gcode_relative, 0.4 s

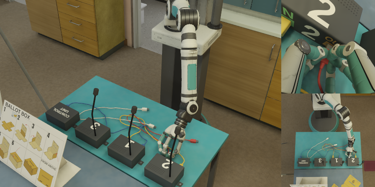R 724 312 817, 76 -6 -65, -27 -93 -24, 8, tips 0 -11 140, 7 -3 138, 5 8 140, -4 15 142, -12 -11 142. Base. Camera 1690 801 2053, -65 -42 -63, -54 84 -1

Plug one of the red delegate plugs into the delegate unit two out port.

G91 G1 X3.2 Y-0.6 Z0.9 A0.1 B-4.9 C0.0 S0.0
M100 (thumb) 0.0 7.1 -5.6
M100 (index) -8.7 2.3 -9.6
M100 (middle) -5.0 -7.3 -9.7
M100 (ring) 5.6 -8.1 -9.8
M100 (little) 8.9 4.6 -10.0
